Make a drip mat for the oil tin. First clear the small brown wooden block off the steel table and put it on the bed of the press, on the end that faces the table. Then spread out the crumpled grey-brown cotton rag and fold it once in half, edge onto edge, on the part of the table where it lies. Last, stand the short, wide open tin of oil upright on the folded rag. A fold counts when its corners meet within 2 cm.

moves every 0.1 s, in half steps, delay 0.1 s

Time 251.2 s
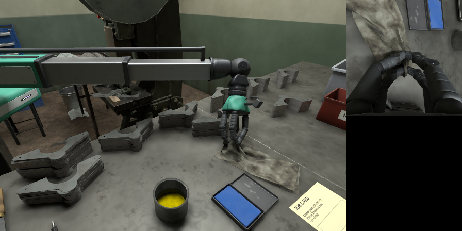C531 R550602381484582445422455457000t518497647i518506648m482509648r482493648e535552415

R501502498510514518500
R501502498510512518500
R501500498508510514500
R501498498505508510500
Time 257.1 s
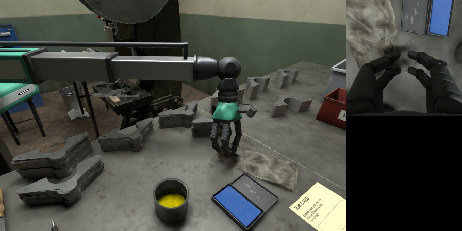C531 R540602369507592462431477431014t518485647i518515647m482515647r482485646e508545395

R472492476505472473500
R472486476502472473500
R472482473501474472500
R471478475499474471500
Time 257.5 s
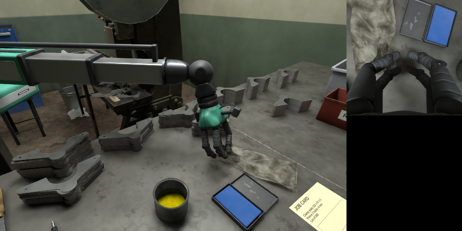C531 R534600364533589469444492417014t518485647i518515647m482515647r482485646e486545387

R472474476496474472500
R480476483496480476500
R487482487498488485500
R493492493498494492500
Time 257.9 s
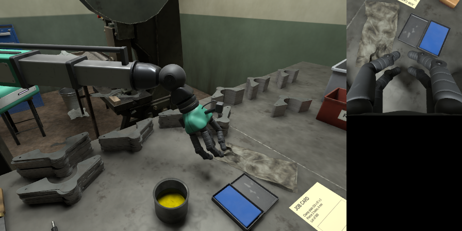C531 R530594360554580474458499409014t518485647i518515647m482515647r482485646e471545381

hold
hold
hold
hold
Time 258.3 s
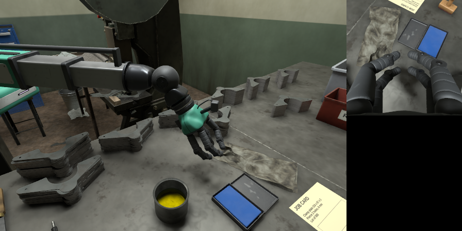C531 R529594359557579475459500409014t518485647i518515647m482515647r482485646e470545380

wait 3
R509492512499496495500t500494500i500506500m500506500r500494500
R518486525497490489500
R524478538495486485500
R530472547493484481500
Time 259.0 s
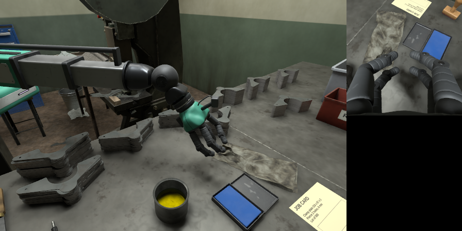C531 R533591364564574477465500406024t518480647i518520647m482520647r482480646e469545384

R533470553493482481500
R535470550495482481500m500501500
R527476540498486485500
R518482528497490489500
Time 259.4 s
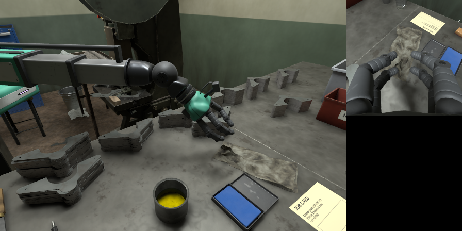C531 R540584375575563483477500403025t518479647i518521647m482521647r482479646e469545390

R511490513
hold
hold
hold
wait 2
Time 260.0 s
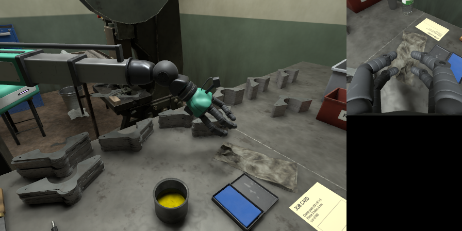C531 R542583376577561484479500402025t518479647i518521647m482521647r482479646e469545391

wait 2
R498504499
R498516499e498516499
R500534500e501532498
R502548501e503542499
R500552500e504544498
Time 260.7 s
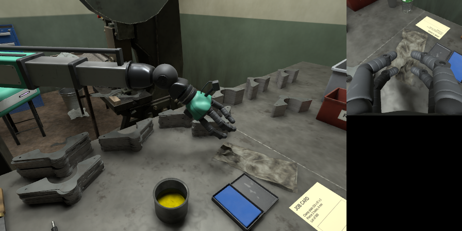C531 R541588376577562484479500402025t518479647i518521647m482521647r482479646e469552391

R500548500e501542498
R500540500e498542499
R500524500e497528501
hold
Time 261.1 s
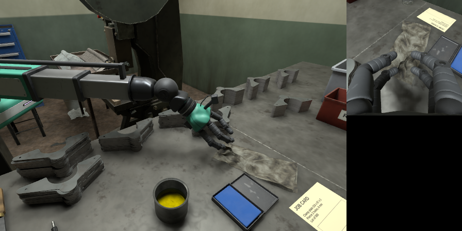C531 R541598376577562484479500402025t518479647i518521647m482521647r482479646e469560391

hold
hold
hold
hold
R500490500e500490500
